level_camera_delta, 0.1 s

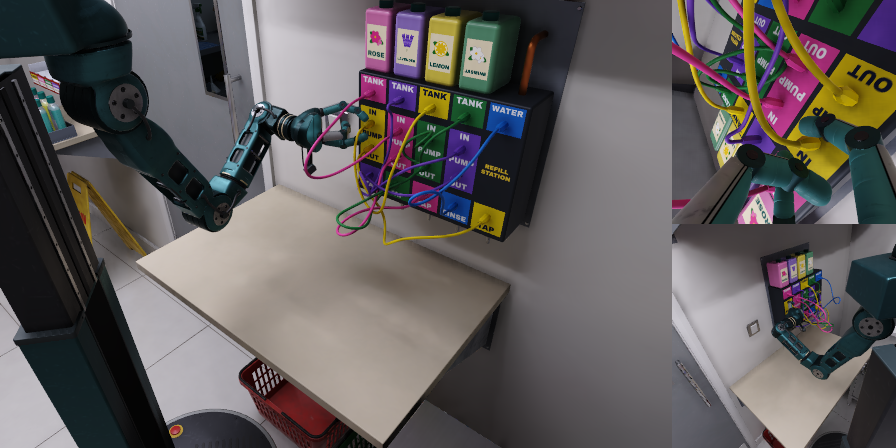R 49 427 1010, 100 0 -3, 3 0 100, 37, tips 0 29 106, 22 13 152, -22 13 153. Base. Camera 1713, -1 56 83, 100 2 0

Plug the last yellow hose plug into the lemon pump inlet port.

R496500500500500500499t500500499i500500500m500500500 B500500500
